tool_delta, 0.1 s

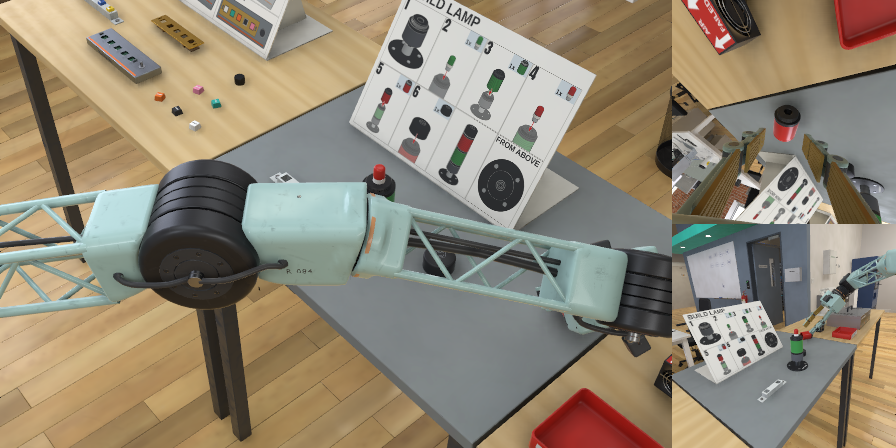R 364 925 834, 9 73 68, -96 26 -14, 73. Base. Camera 1009, 0 69 72, 100 0 0

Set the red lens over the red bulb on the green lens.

R516500526501500501500 B500500500
